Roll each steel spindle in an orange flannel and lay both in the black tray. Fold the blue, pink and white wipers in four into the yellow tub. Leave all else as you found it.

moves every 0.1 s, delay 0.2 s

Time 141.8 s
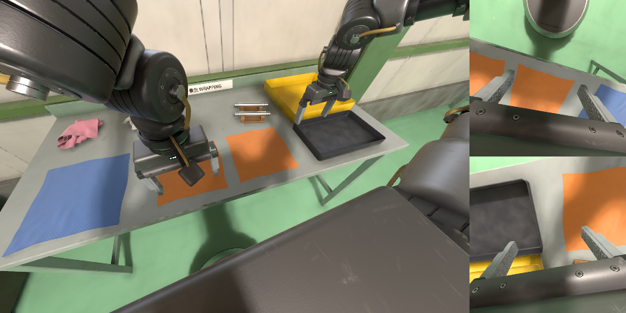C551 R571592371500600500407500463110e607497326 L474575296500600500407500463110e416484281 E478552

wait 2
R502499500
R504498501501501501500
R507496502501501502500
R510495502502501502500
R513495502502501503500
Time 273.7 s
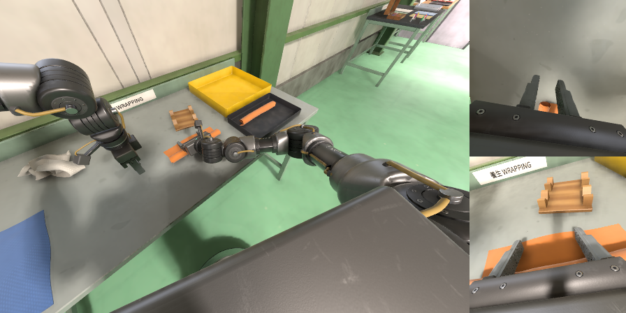C551 R447625380440541569575499566089e557595346 L418610328500600500433500575029e382517285 E478552

R506492495
R507492492
R508493491
R509494491
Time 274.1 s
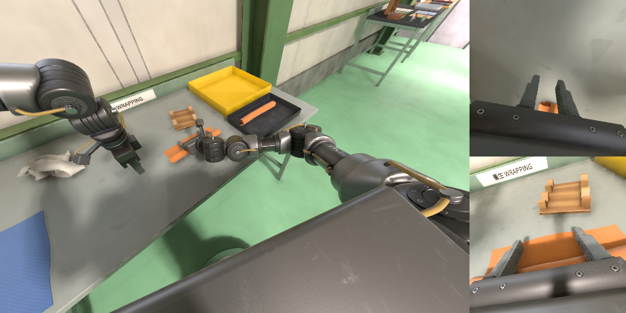C551 R449623379439541568574501567089e559595346 L418610328500600500433500575029e382517285 E478552

R508495491
R508496491
R507497492
R505500495
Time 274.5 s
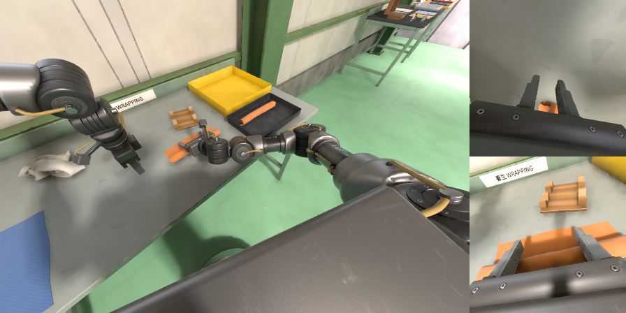C551 R452621375439540568574501567089e563594346 L418610328500600500433500575029e382517285 E478552

R503502497
hold
R500501499
hold
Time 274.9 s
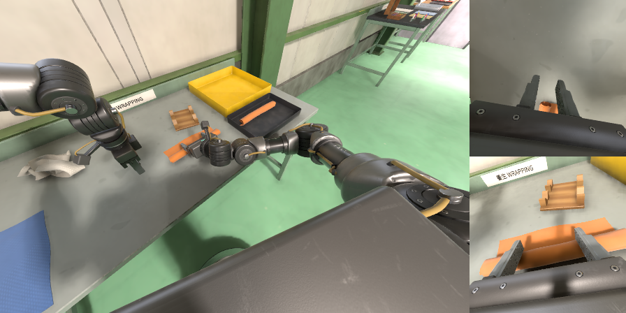C551 R454621373439540568574501567089e565594346 L418610328500600500433500575029e382517285 E478552

R500501500
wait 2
R500502500500501499500
R499503501
R498503502
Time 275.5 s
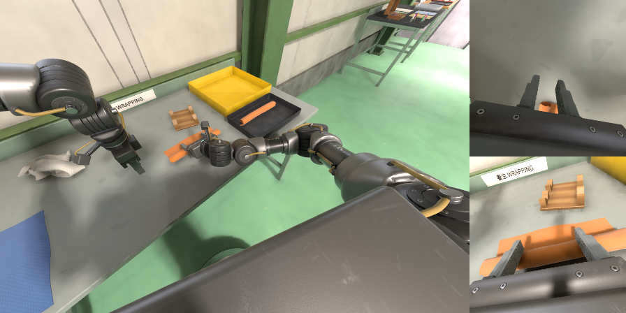C551 R454621373439540568574500567089e565594346 L418610328500600500433500575029e382517285 E478552

R496504504
R495505506
R495505506
R495505506
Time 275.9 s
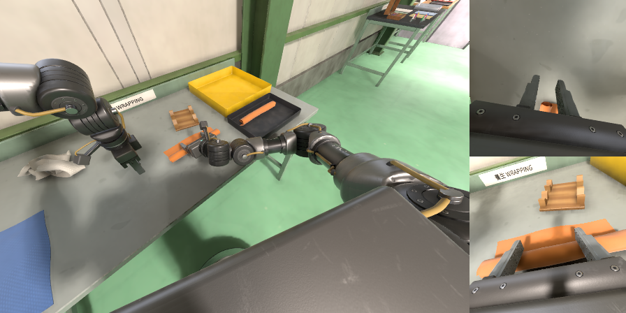C551 R453621375440540569575499566089e563594347 L418610328500600500433500575029e382517285 E478552

R495506506
R495506507
R495506507
R494506507
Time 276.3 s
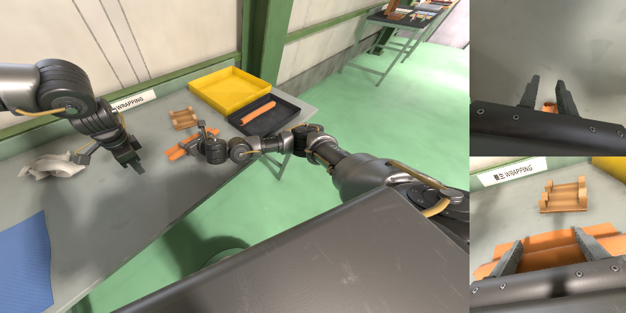C551 R450622377440540569575499566089e561594347 L418610328500600500433500575029e382517285 E478552

R494506507
R495506506
R495506506
R494506507
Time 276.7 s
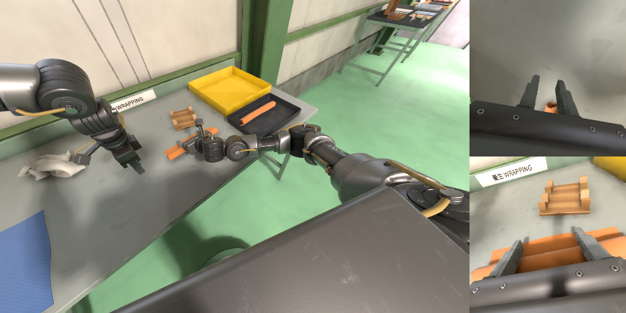C551 R448623380440540569575499566089e559594347 L418610328500600500433500575029e382517285 E478552

R494506508
R494506507
R495506507
R495507507
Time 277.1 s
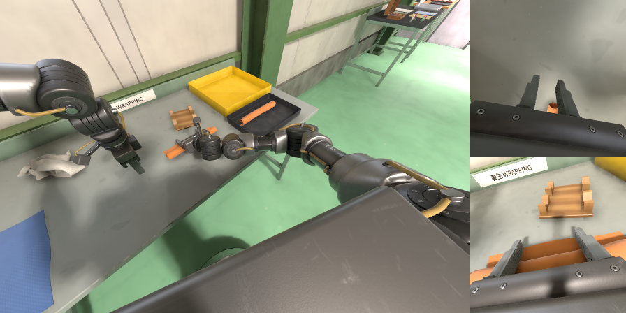C551 R446624383440541569575499566089e556594347 L418610328500600500433500575029e382517285 E478552

R495507507
R495506506
R497506505
R498505503
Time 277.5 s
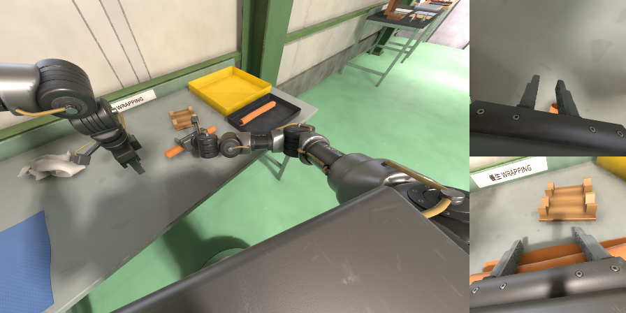C551 R443624385440541569575499566089e554594347 L418610328500600500433500575029e382517285 E478552

R499505502
hold
hold
hold
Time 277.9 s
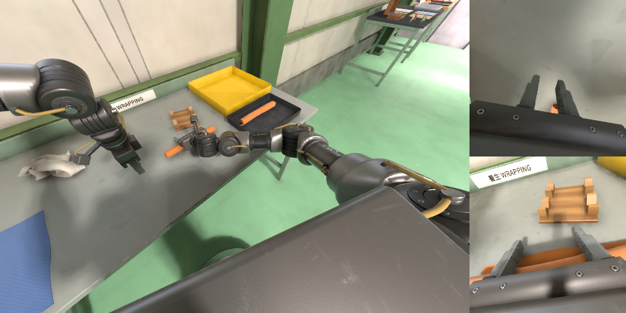C551 R442625387440541569575499566089e553594347 L418610328500600500433500575029e382517285 E478552

hold
R500502501499500501500
R500499501
R501496499
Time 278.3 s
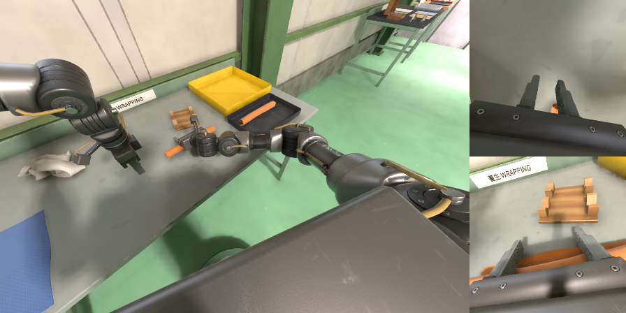C551 R442625387440541569575499566089e553594347 L418610328500600500433500575029e382517285 E478552

R503493496
R505492494
R507493493500500501500
R507494492
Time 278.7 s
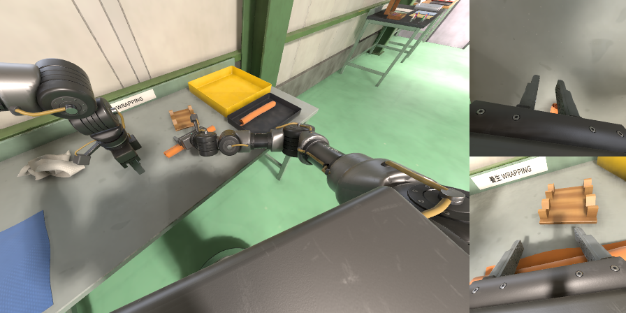C551 R443623385440541568575500566089e553594346 L418610328500600500433500575029e382517285 E478552

R506495492
R506496492
R506498493
R504501495
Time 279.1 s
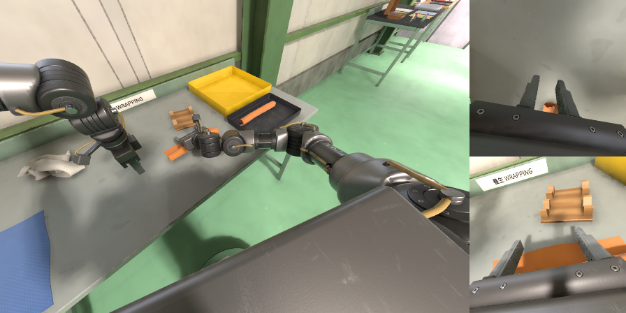C551 R446620382439541568575501566089e556594347 L418610328500600500433500575029e382517285 E478552

R502503498
hold
R500501499
hold
